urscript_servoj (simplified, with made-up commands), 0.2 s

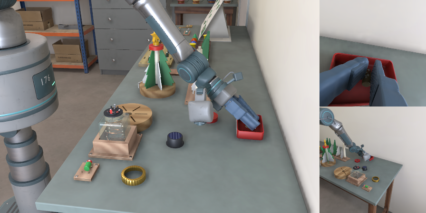R joints 6 76 67 -138 23 -39, 874 -147 28, 75 -33 -57, -31 -94 13, 10. Torso joints 244. Base. Camera 721 -983 500, -13 88 -45, 99 14 -3
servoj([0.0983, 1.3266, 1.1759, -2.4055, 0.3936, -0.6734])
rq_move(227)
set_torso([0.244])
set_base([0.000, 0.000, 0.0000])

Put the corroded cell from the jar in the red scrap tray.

servoj([0.0999, 1.3390, 1.1645, -2.4247, 0.3892, -0.6615])
rq_move(184)
set_base([0.000, 0.000, 0.0001])
